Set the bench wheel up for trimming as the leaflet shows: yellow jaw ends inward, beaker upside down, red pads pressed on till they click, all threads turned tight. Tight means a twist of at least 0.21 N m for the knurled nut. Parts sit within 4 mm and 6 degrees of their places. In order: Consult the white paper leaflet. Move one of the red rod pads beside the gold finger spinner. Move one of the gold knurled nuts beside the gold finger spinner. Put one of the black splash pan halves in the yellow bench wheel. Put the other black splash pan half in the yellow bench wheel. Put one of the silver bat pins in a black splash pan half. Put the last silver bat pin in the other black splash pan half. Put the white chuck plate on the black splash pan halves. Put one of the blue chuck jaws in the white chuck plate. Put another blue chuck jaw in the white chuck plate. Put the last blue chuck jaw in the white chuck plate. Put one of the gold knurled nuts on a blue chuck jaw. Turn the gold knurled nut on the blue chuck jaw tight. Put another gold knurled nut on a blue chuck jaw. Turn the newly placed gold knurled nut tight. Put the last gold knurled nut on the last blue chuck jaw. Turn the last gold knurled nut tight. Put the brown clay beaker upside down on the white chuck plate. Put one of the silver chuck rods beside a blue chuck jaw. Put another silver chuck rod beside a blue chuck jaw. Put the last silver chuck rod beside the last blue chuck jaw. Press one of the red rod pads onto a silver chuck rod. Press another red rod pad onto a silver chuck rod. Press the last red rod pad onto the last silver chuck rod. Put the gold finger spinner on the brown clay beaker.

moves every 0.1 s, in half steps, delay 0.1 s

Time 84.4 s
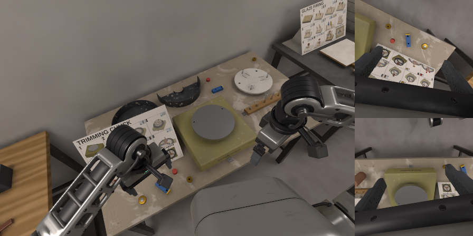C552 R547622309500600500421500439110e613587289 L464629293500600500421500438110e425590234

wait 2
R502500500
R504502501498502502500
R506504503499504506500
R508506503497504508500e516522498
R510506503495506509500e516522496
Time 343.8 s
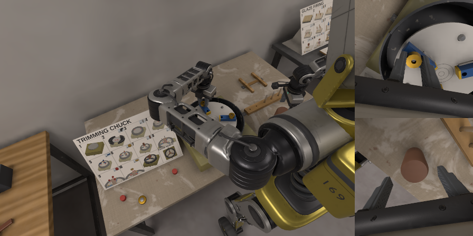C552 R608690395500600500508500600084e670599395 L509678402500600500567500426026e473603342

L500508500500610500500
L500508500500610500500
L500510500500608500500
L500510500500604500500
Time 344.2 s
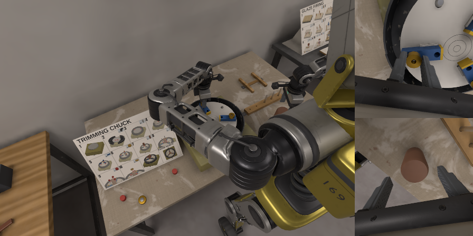C552 R608690395500600500508500600084e670599395 L509678401500600500493500400026e473603342

L500510500500578500500
L500510500500548500500
L500510500500534500500
L500510500500532500500
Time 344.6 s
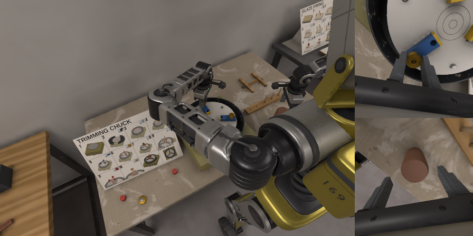C552 R608690395500600500508500600084e670599395 L509678401500600500451500413026e473603342

L500510500500532500500
L500510500500530500500
L500510502500530500500
L500510502500532500500e502498502
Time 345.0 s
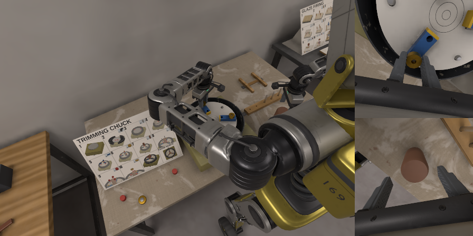C552 R608690395500600500508500600084e670599395 L509678401500600500433500426026e473603342

L500510502500532500500e502498502
L500510502500532500500e502502502
L500510502500532500500e502504502
L500510502500532500500e502504502
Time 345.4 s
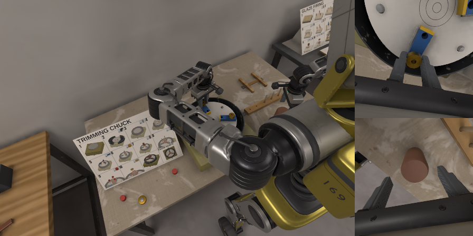C552 R608690395500600500508500600084e670599395 L509678401500600500418500443026e473602342

L500510502500534500500e502502502
L500510500500534500500
L500510500500534500500
L500508500500534500500
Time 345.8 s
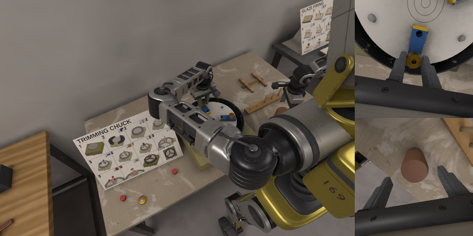C552 R608690395500600500508500600084e670599395 L508679401500600500407500464027e473602342

L500508500500534500500
L500508500500532500500
L500508500500532500500
L500506500500532500500
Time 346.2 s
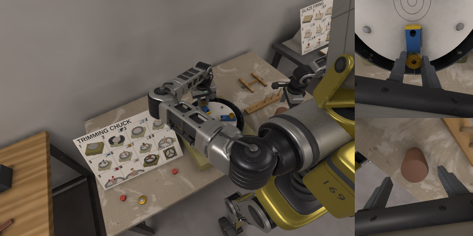C552 R608690395500600500508500600084e670599395 L508679401500600500401500487026e473602342

L500506500498532500500
L500506500498528500500
L500506500500516500500
hold
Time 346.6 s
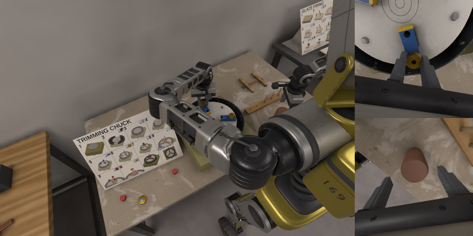C552 R608690395500600500508500600084e670599395 L508679402500600500400500505025e473602342

L500506500500504500500
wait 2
L500500500
L500494500500502500512
hold
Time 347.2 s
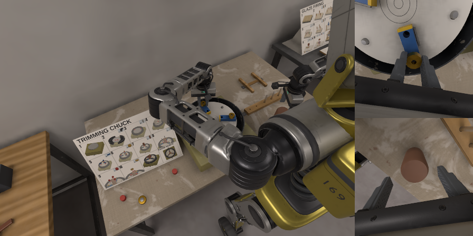C552 R608690395500600500508500600084e670599395 L509679401500600500400500506025e473602342

hold
hold
L500500500500494500500
L500500500500456500500
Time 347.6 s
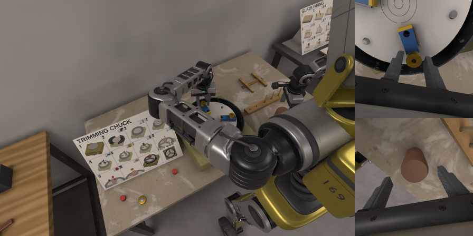C552 R608690395500600500508500600084e670599395 L509678402500600500400500506037e473601342

L500500500500414500500
L500500500500392500500
L500500500500388500500
L500500500500390500500
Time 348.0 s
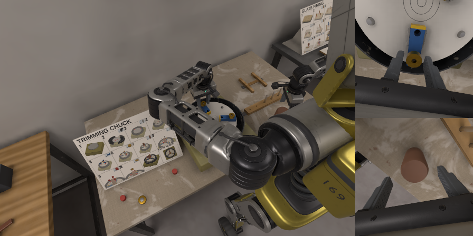C552 R608690395500600500508500600084e670599395 L509678402500600500415500447037e473602342

L500500500500390500500e500498500
L500502500500388500500
L500500500500388500500
L500500500500390500500
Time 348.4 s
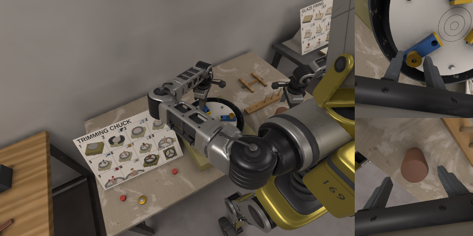C552 R608690395500600500508500600084e670599395 L509678402500600500481500402037e473602342

L500500500500390500500
L500502500500388500500
L500500500500388500500
L500500500502390500500e498494500
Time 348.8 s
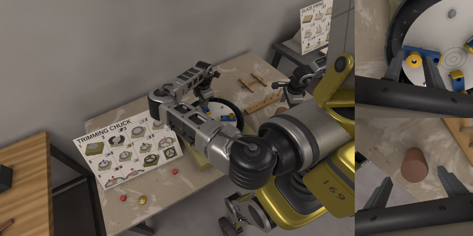C552 R608690395500600500508500600084e670599395 L509678402500600500558500419037e473604342

L500500500502390500500
L500500500500388500500
L500500500500388500500
L500500500500390500500
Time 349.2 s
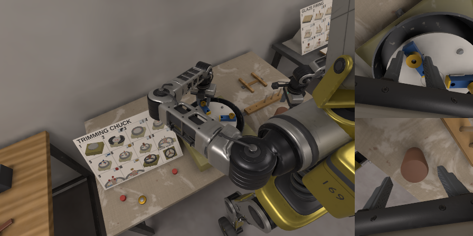C552 R608690395500600500508500600084e671599395 L509678402500600500599500487037e473603342

L500500500500396500500
L500500500500434500500
L500500500500476500500
hold
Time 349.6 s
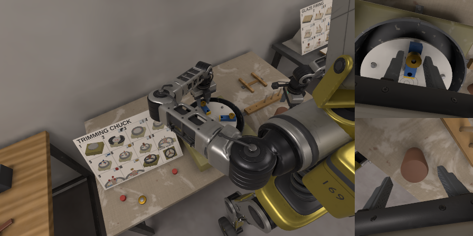C552 R608690395500600500508500600084e671599395 L509678402500600500589500545037e473604342

hold
L500500500500484500500
L498500498500472500463
L498500498500478500500
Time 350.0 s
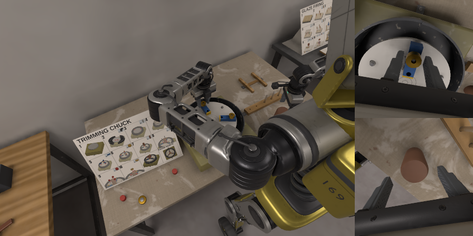C552 R608690395500600500508500600084e671599395 L509678402500600500586500552037e473604341

hold
hold
L500502500500502500500
L500506500500512500500
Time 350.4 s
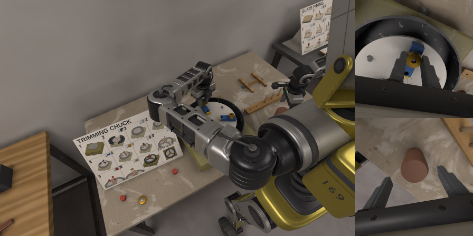C552 R608690395500600500508500600084e671599395 L508678401500600500582500557026e473604341

L500510502500524500500
L500512500500532500500
L502512500500534500500
L502510500498536500500
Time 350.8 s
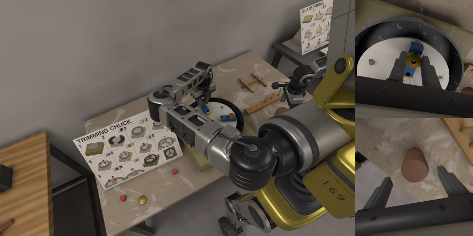C552 R608690395500600500508500600084e671599395 L508678402500600501588500547027e473604341

L502510500498536500500
L502508500500536500500
L502508500500534500500
L502508500500534500500
